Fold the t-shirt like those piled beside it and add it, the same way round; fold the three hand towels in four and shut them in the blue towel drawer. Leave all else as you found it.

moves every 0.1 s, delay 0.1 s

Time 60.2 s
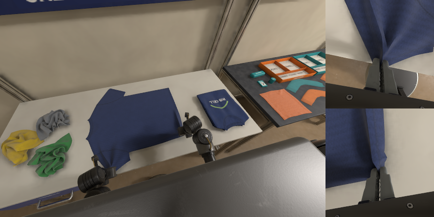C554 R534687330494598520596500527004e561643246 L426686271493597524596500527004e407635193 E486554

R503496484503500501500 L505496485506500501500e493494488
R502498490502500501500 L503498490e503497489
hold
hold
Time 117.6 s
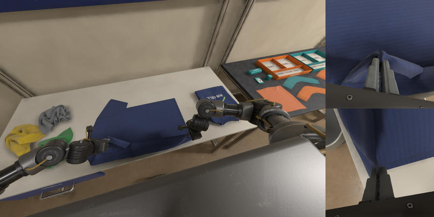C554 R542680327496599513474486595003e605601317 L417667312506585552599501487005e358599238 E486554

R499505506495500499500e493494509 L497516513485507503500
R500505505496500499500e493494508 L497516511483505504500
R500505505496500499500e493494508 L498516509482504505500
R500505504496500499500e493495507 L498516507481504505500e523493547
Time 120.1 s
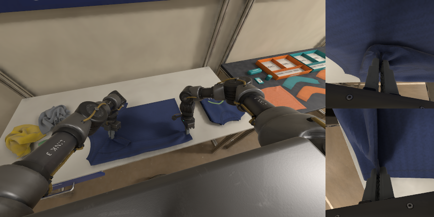C554 R541688332510593464475537590003e578588336 L414685322485587453595500470005e431591303 E486554

R499499502502500501528e501495502 L499500499501500500500e490495502
R499500504504500501500 L499501499502499500500e480491503
R498499505506500502527 L499500500503499499500
R498500507508500502500 L500500500504500498500
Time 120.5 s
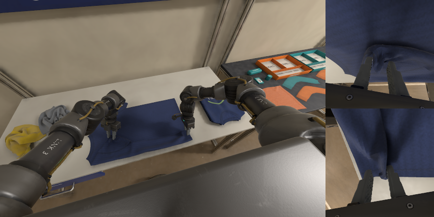C554 R541688333509594467475535590031e579587336 L414685322485587454595500470033e428590304 E486554

R497499509510500503500 L500498502505500498500
R497499511511500503500 L501498502505500498500
R497498511511500503500 L500497502507501498500
R497499513510500503500 L500493504511503496500
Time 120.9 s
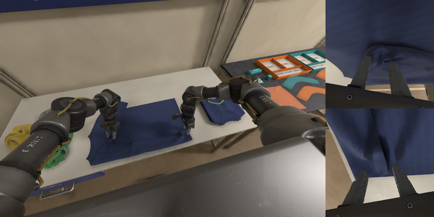C554 R540687336506597478474522594046e583586336 L414685322487590459595500470033e416585304 E486554

R497499514509500502500 L500487506514505494500
R495498514509500502500 L501481507516506493500
R495497514509500502500 L501478509516507493500
R496497515509500503500 L501481510516508494500
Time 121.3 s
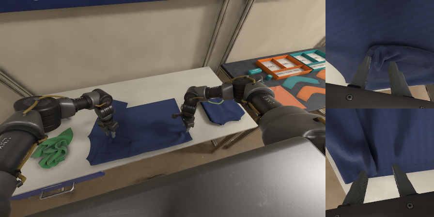C554 R539687341503600491473510596046e586585335 L414680324491596475594500465033e396578299 E486554

R497497514507500502500 L500487509513510495500
R498497513505500502500 L499493508509514497500
R497496512503500501500 L498496509505517499500e494491499
R497495512502500501500 L497499510504518501500e499490502
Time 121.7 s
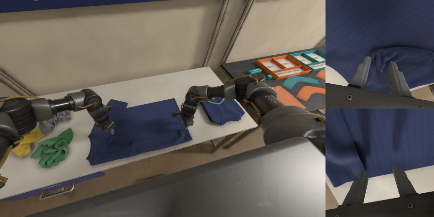C554 R537686347500600501473499596046e588584335 L414675328495600494588501452033e383573294 E486554

R497493511502500501500 L496499510504518501500
R499492511502500501500 L496499511504519501500
R499491510503500500500 L495498511504519501500
R499491510 L494499512504519501500
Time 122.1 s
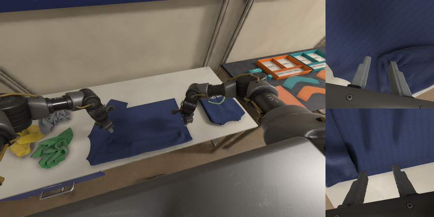C554 R536683351498600503473496596046e588582336 L413674332493600501574505433033e383570295 E486554

R499490510502500500500 L494499513504519501500
R500489511502500501500 L494499514505519501500
R500489510502500501500 L494499515505518501500
R501489509502500501500 L493499515504518501500
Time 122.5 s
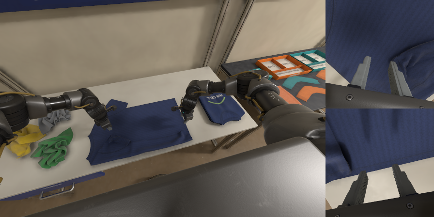C554 R536679355498600506473493596046e588580337 L411674337493599508554510416033e383569295 E486554

R500489508502500500500 L493499514504517501500
R501489507502500500500 L493500512503514501500
R500491505e502491502 L495500510503511501500
R500494503501500501500 L497500508502508500500
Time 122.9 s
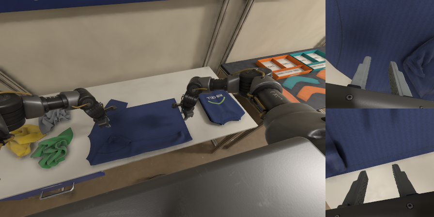C554 R536675359498600509473491596046e589577337 L408673342494599514534515407033e381567294 E486554

R500497502 L499499505501505500500
hold
hold
hold
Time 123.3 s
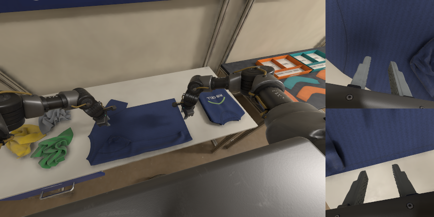C554 R536674360497599510474490596046e590576337 L407674345495599516526517405033e381567294 E486554

hold
B505500500
B517500500
L499501501 B530500500
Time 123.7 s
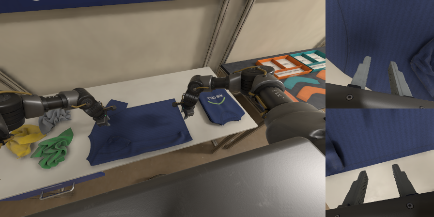C554 R536673360497599510474489596046e590576338 L407673345495598517526517405033e381567295 E486554

L499503504500500500500 B542500500
B552500500
B558500500
B561500500
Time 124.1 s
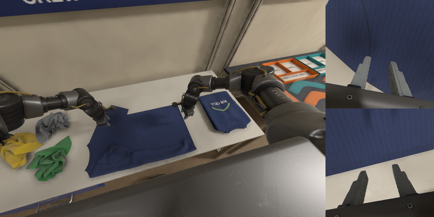C554 R536674360497599510474489596046e591576334 L407674345495598517526518405033e382567291 E486554

R500499499 B559500501
B554500501
B545500500
B533500500
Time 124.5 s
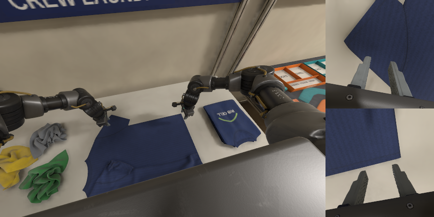C554 R536674359497599510474490596046e591576334 L407674344495598517526517405033e382567291 E486554

B520500500
hold
hold
L500498497
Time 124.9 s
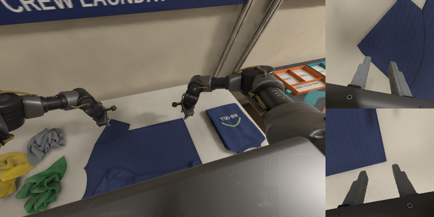C554 R536674359497599510474490596046e590576337 L407674344495599517526517405033e381567293 E486554

hold
hold
hold
hold
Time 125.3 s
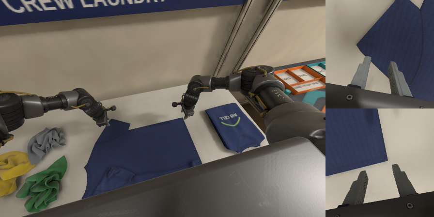C554 R536674360497599510474490596046e590576337 L407674345495598517526517405033e381567294 E486554

hold
R500503499499500500497 L499503503499500500500
R500509500498500499500 L497509508497500499500
R500517501497500499500 L496517515494500498500
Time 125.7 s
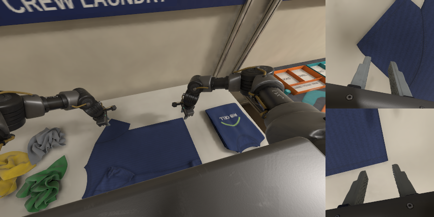C554 R536674360497600509474490596043e590576338 L407674346495599516526517405033e382568295 E486554

R500521501496500499490 L495522520492500498500
R501524500495500499500 L494523522492500498500
R500522500495500498500 L494522520492500498500
R501519499496500498500 L494518516494500498500
